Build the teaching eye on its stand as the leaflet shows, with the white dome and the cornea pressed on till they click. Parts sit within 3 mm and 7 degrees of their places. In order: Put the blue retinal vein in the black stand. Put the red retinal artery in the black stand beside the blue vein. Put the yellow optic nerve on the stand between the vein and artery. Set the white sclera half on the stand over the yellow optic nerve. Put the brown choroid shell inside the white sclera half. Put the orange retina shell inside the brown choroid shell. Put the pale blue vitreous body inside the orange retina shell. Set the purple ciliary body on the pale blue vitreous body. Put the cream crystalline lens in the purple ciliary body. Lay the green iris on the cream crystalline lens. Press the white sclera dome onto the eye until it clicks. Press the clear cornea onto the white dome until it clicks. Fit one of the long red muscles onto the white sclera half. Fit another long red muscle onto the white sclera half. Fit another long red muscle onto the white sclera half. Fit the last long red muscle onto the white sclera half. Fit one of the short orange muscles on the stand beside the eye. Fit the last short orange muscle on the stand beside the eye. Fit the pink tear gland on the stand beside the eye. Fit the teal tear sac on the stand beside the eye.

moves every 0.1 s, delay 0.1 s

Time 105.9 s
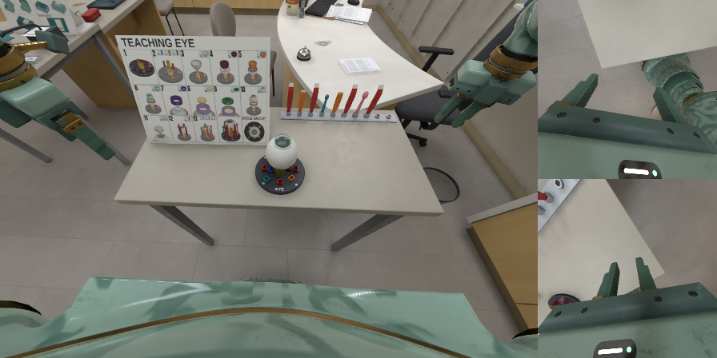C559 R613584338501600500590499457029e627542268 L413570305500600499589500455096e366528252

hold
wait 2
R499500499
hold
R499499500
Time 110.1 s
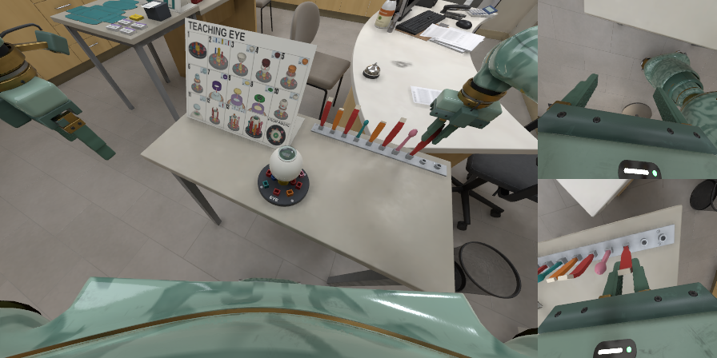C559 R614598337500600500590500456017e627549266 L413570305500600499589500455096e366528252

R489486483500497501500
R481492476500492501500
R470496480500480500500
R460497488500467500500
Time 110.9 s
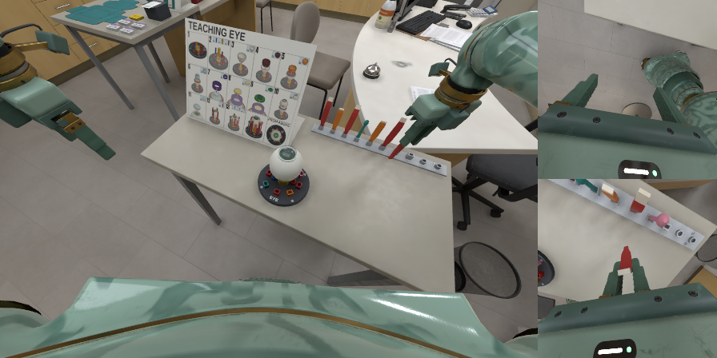C559 R591592328500600500598500518017e628548266 L413570305500600499589500455096e366528252

R452498501500454500500
R453498501500453501500
R453498501500453501500e475513525
R453498501500454500500e472514525
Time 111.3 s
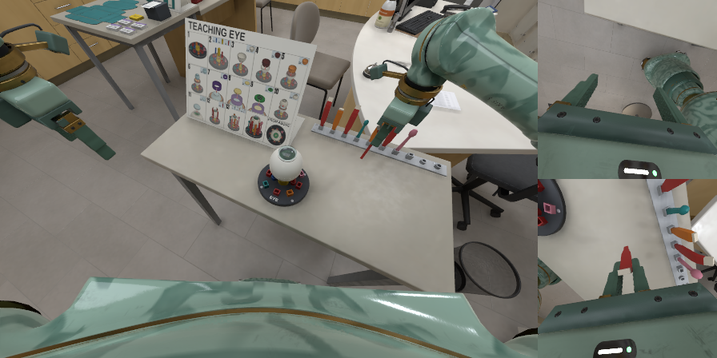C559 R570591328499600500563500578017e619551276 L413570305500600499589500455096e366528252

R453498501500454500500e469511525
R453498501500454501500e467510523
R453498501500454501500
R453498500501454501500e466503521
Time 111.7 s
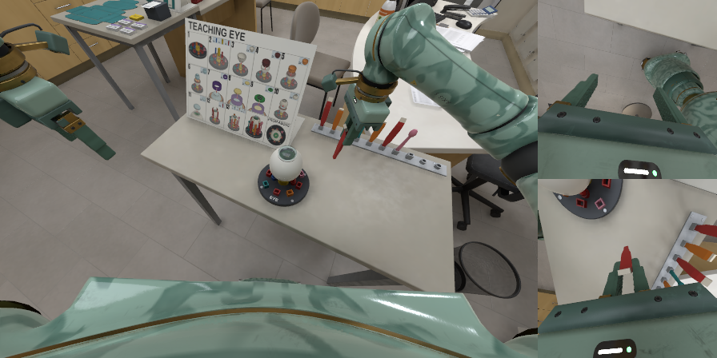C559 R547590329499600499489501599017e606556287 L413570305500600499589500455096e366528252

R453497501501454500500e466497520
R455498501500454500500e464498518
R458500500500458501500e466500514
R464504500500464501500e469505510
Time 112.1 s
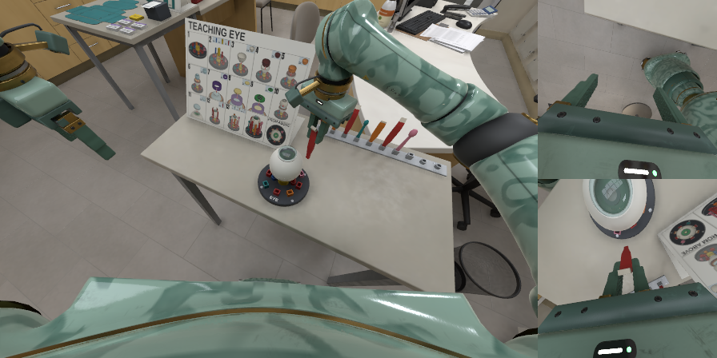C559 R527590329499600498428501569017e590556295 L413570305500600499589500455096e366528252

R477508500501476501500
R489512500501488500500
R496508500500496500500
R499503500500499500500
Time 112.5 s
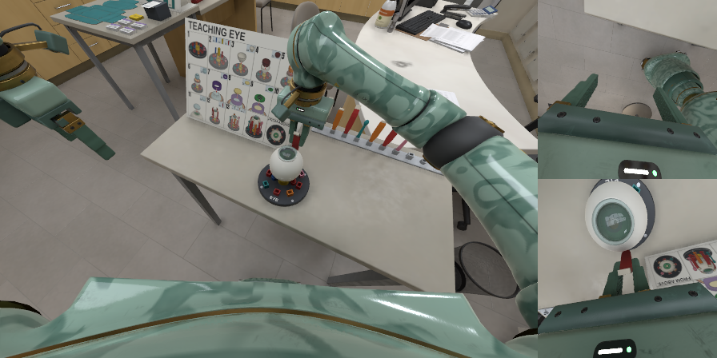C559 R518593329500600498410500544017e580559298 L413569305500600499589500455096e366528252

hold
hold
R501499499
hold
R499500497
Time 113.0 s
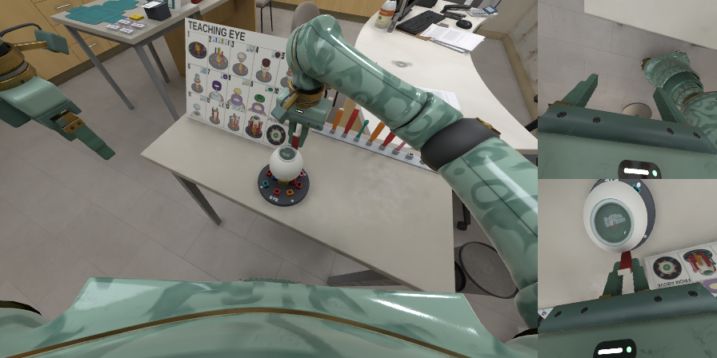C559 R518594329499600498410500544017e580560298 L413569305500600499589500455096e366528252

R497501493500500501500
R497502492
R499504496
R500507499
